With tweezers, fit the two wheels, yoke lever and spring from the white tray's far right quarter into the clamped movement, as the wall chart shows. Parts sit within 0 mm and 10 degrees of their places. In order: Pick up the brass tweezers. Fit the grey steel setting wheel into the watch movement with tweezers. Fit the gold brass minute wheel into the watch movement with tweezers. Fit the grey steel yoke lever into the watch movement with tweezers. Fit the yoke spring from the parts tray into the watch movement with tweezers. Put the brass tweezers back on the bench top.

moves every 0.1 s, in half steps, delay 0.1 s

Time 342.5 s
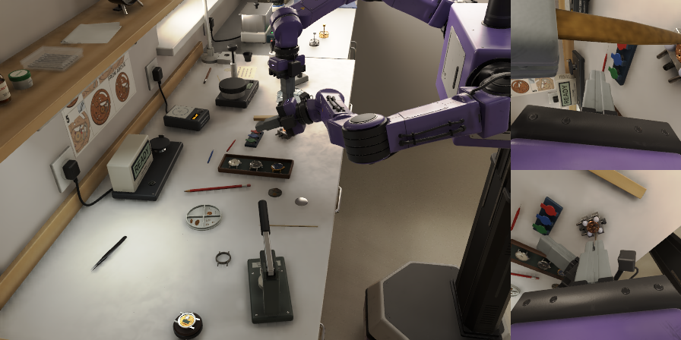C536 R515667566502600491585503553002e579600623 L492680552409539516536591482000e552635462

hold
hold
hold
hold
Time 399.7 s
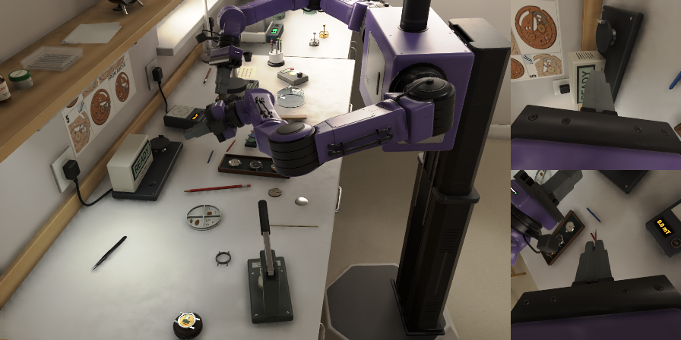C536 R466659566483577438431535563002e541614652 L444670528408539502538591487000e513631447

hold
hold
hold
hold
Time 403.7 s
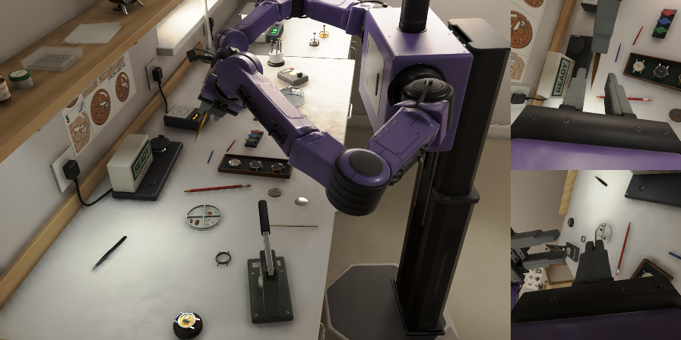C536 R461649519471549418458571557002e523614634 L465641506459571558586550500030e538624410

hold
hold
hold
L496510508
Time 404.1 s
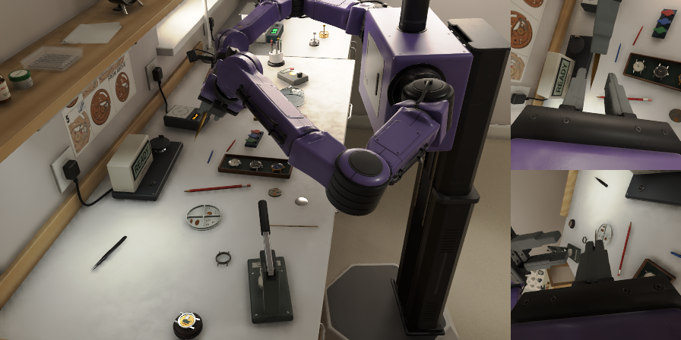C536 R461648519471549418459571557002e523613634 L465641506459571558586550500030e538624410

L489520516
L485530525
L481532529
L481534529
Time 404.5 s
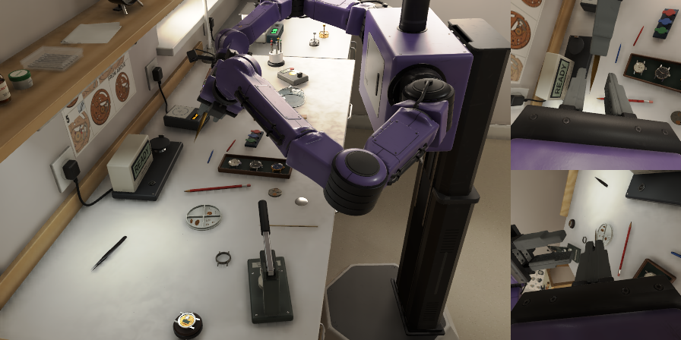C536 R461648519471549418459571557002e523613634 L464643508460571558587550499030e536624412

L481534529
L481534527
L481532527
L487524521
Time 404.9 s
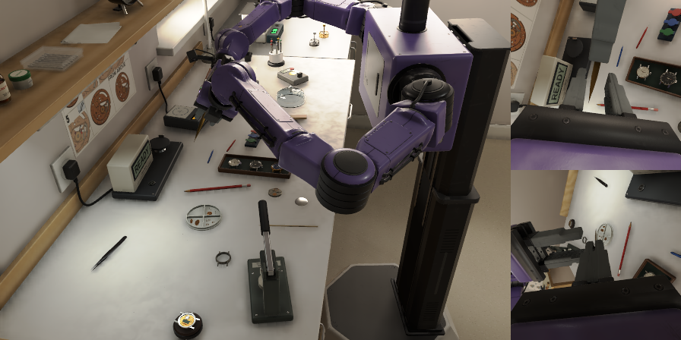C536 R461648519471549418459571557002e523613634 L460649513460571558587550499030e532627415

L492514512
hold
hold
hold
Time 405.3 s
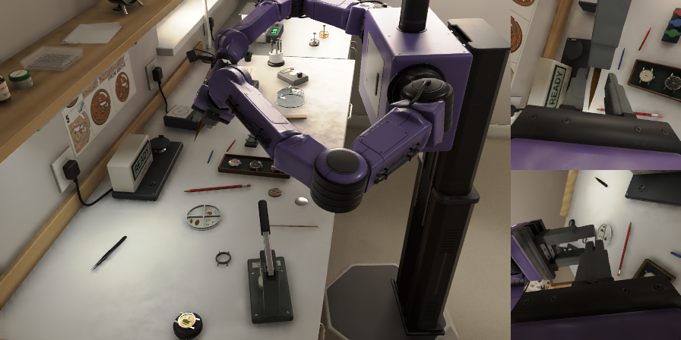C536 R461648519471549418459571557002e523613634 L459651515459571558587550500030e531627416

L500500500500500500470
hold
hold
hold
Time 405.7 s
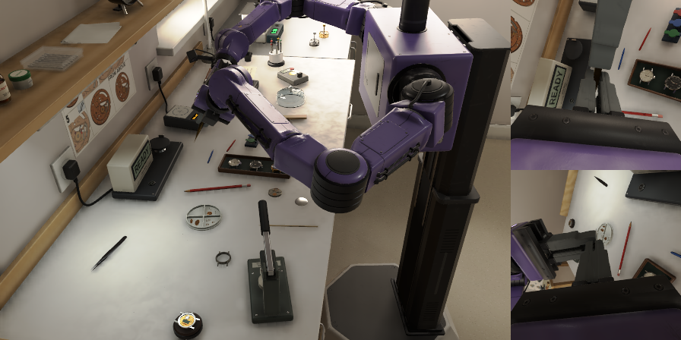C536 R461648519471549418459571557002e523614634 L459651515459571558586550499010e531627416

hold
hold
hold
R500500500
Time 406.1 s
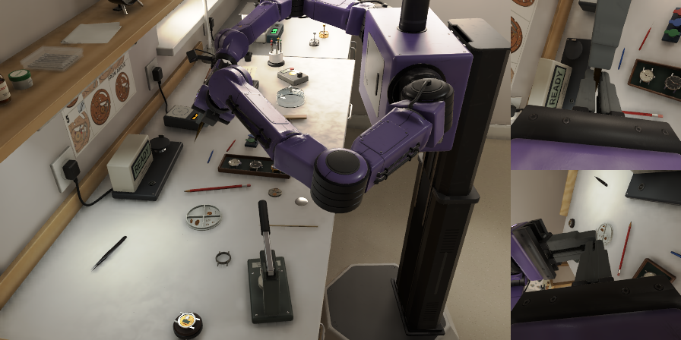C536 R461648519471549418459571557002e523613634 L459651515459571558586550499010e531627416

hold
hold
R500500500500500500516
hold
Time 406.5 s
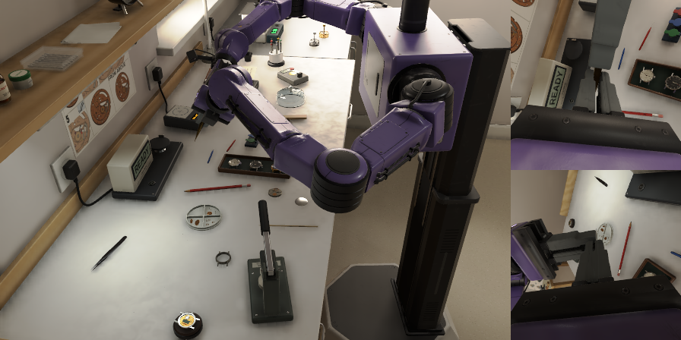C536 R461648519471549418459571557002e523613634 L459651515459571558586550499010e531627416

hold
hold
hold
hold
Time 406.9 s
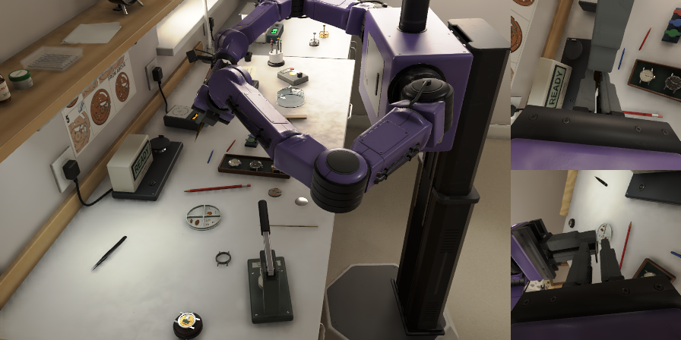C536 R461648519471549418459571557018e523614634 L459651515459571558587550500010e531627417

R502496508
R507488522
R513478535
R518470549
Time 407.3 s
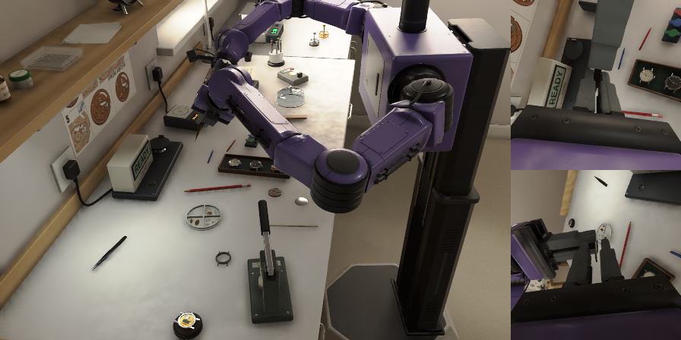C536 R461648520471549418459571557018e523613634 L459652514459571558587550500010e531627416

R520466553
R518466555502502500500
R516472543 L500500496502494498500
R509482528 L499504486502484492500
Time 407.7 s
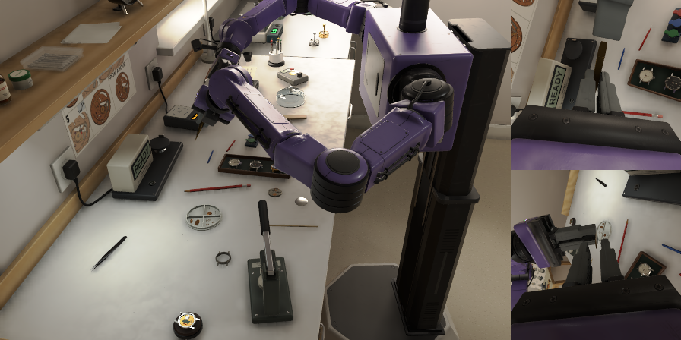C536 R464643528471549418459571557018e530612642 L459651515459571558587550500010e531627416

R505492514 L499506476502476488500
L497508470501470486500
L497508468501466484500
L497510468501466484500
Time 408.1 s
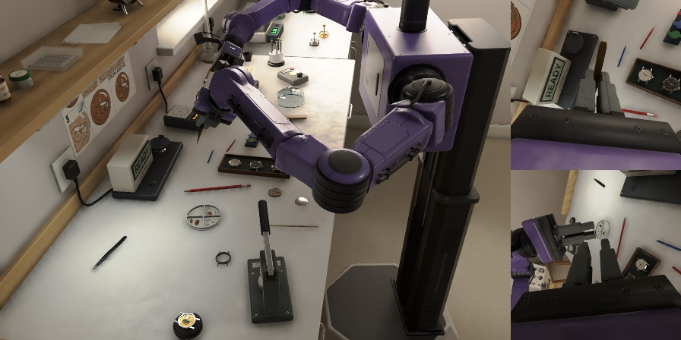C536 R465641531470550419460571558018e531612643 L459652512457572555588546509010e532627416

L497510470501466484500e504502498
L499510470501466484500
L499510468503466484500
L499510468501466484500
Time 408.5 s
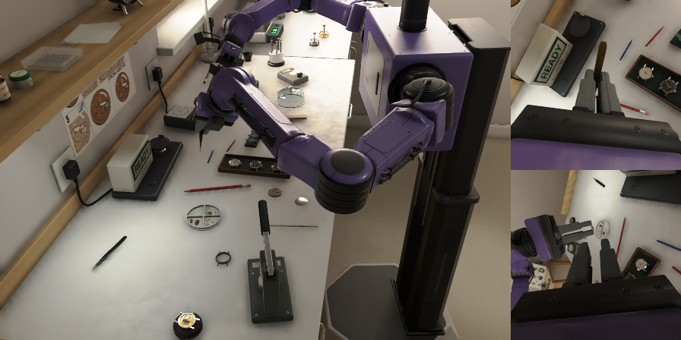C536 R465641531470550419460571558018e531611643 L458654507454575547589538525010e533627415

L499510468501466484500
L497508468501464484500
L499510468501464484500
L499510468501464484500
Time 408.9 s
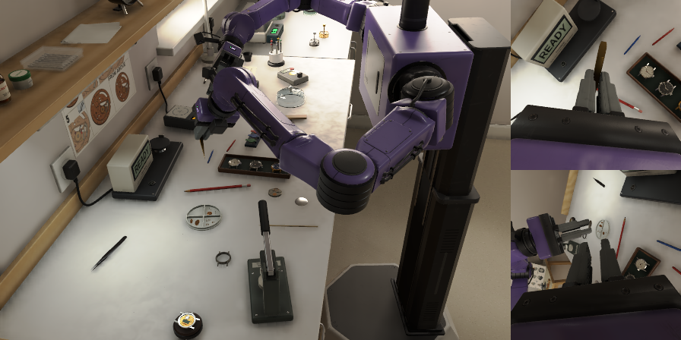C536 R465641531470550419460571558018e531611643 L458655502453579540586530541010e533626414

L499510468501466486500
L499508468501466486500
L499508468501466484500
L501508468501466484500
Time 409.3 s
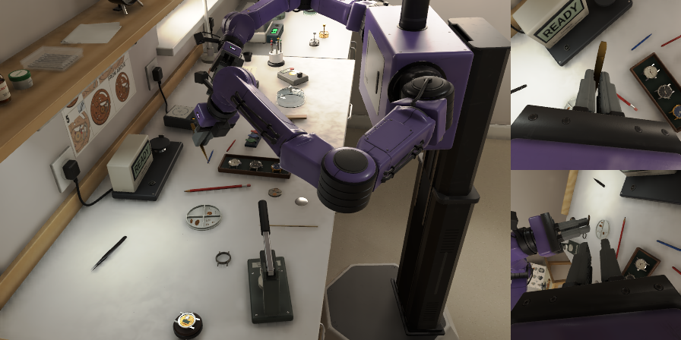C536 R465641531470550419460571558018e531611643 L458657497453583531578522559010e534625414

L501510468501466484500
L501510470501466484500
L501510470501466484500
L501510470501466484500
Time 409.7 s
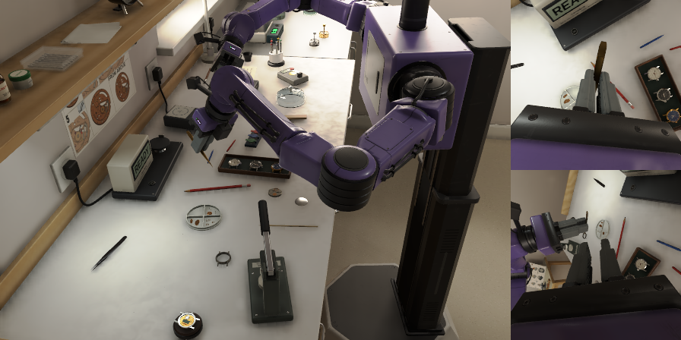C536 R465641531470550419460571558018e531611643 L458658492456586524568515572010e534624414

L501510468501466484500
L501510468501466484500
L501510468501466484500
L501508470501466484500
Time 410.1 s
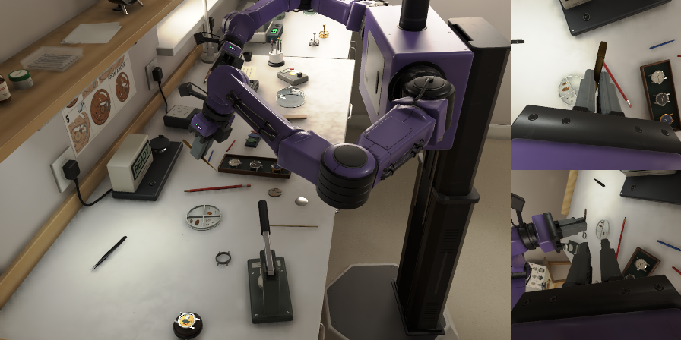C536 R465641531470550419460571558018e531611643 L458660487459590517555509583010e533623414

L501508470501464484500
L503508470501464484500e496502502
L503508474502470488500
hold
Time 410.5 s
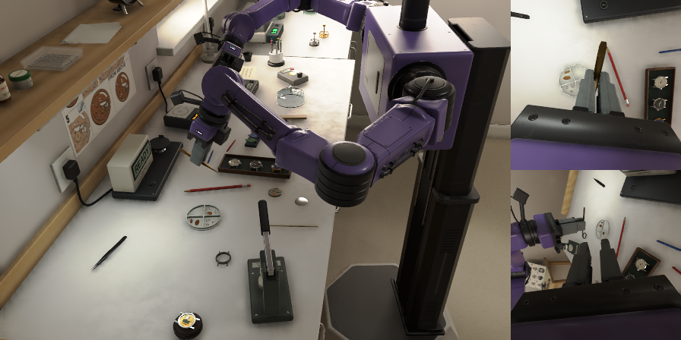C536 R465641531470550419460571558018e531612643 L458661483465593511538504592010e533623415

hold
hold
hold
hold
